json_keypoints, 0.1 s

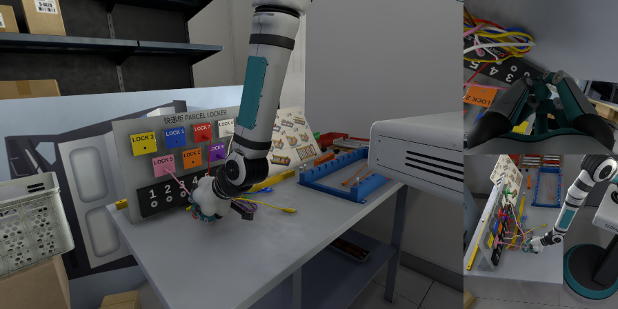R 474 465 70, 66 39 -64, -24 92 31, 25, tips 0 16 122, 4 0 143, -15 -21 75, 12 -15 97, -8 1 144. Base. Camera -130 504 386, 94 -23 -27, -26 -96 -7
{"arm": {"points": [394.2, 418.2, 146.4, 479.2, 444.1, 62.7, 468.4, 485.3, 76.4], "thumb": [0.0, 16.4, 122.3], "index": [4.2, 0.1, 142.5], "middle": [-15.1, -20.7, 74.7], "ring": [12.1, -14.7, 97.1], "little": [-7.9, 0.9, 143.8]}, "base": [0.0, 0.0, 0.000]}

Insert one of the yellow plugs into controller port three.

{"arm": {"points": [387.7, 418.9, 142.7, 473.5, 441.7, 58.0, 461.1, 488.9, 73.7], "thumb": [0.0, 27.9, 102.3], "index": [-2.8, 0.5, 138.1], "middle": [-13.1, -17.9, 90.0], "ring": [12.0, -16.8, 93.2], "little": [2.2, 0.4, 137.9]}, "base": [0.0, -0.1, 0.000]}
